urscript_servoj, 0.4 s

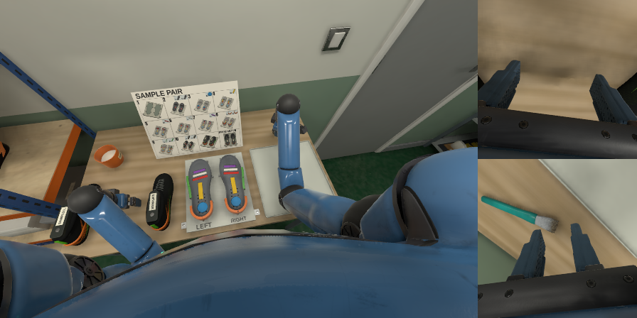R joints 5 19 110 -8 -113 -60, 560 -288 87, 26 -16 -95, -73 61 -30, 36. L joints 35 -7 134 0 -112 -35, 345 403 37, 21 15 -97, -2 99 15, 94. Torso joints 643. Base. Head -10 60. Camera 96 -12 702, 49 -9 -87, -18 -98 0
servoj([0.0886, 0.3339, 1.9260, -0.1468, -1.9739, -1.0533]) # right
rq_move(156) # right
servoj([0.6141, -0.1269, 2.3374, -0.0014, -1.9525, -0.6118]) # left
rq_move(0) # left
set_torso([0.643])
set_base([0.000, 0.000, 0.0000])
set_head([-0.1774, 1.0490])

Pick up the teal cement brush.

servoj([0.1611, 0.4285, 1.7831, -0.0914, -1.9724, -0.6100]) # right
set_base([0.000, 0.000, 0.0001])
set_head([-0.1791, 1.0477])
